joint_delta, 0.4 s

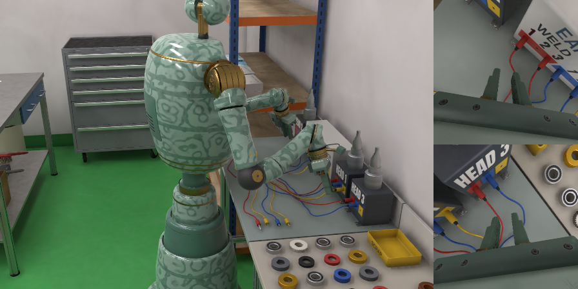R joints 6 25 -9 117 53 -135 99, 389 -364 100, 19 -36 -92, -62 -77 17, 22. L joints 28 12 -34 99 47 -120 90, 493 150 101, 35 10 -93, 28 -96 0, 22. Torso joints 393. Base. Camera -472 -1634 908, 30 87 -39, 94 -33 0

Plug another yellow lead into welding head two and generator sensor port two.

R444415555540466415649500 L424492564559473409654500 B500500500
